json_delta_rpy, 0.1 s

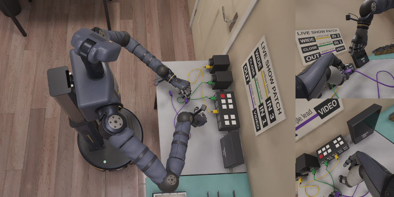R 547 -173 966, 36 69 -62, 54 -70 -47, 18, tips 15 24 124, 15 70 125, 6 44 74, -10 41 66, -22 39 59. L 513 -67 913, 30 -72 -62, -52 42 -74, 0, tips 15 -35 124, 16 -57 125, 6 -44 64, -10 -41 57, -21 -40 52. Base. Camera 109 -556 2322, 12 36 -93, 97 -24 3

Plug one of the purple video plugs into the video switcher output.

{"right": {"grip": 0.18}, "left": {"position": {"x": 14.5, "y": -12.4, "z": 4.3}, "rotation": {"roll": -2.3, "pitch": -2.4, "yaw": -3.0}}}
